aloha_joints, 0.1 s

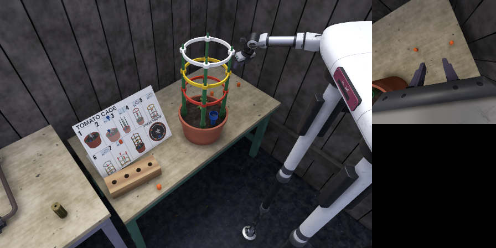R joints 12 93 -102 85 -102 62 46, 811 327 254, 31 19 -93, 53 -85 0, 42. Torso joints 684. Base. Camera -490 553 1153, 67 5 -74, 7 -100 0
[0.210, 1.617, -1.782, 1.479, -1.777, 1.086, 0.794, 0.38, 0.684, 0.000, 0.000, 0.000]

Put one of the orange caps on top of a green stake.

[0.217, 1.534, -1.842, 1.400, -1.885, 0.971, 0.804, 0.38, 0.684, 0.000, 0.000, 0.000]
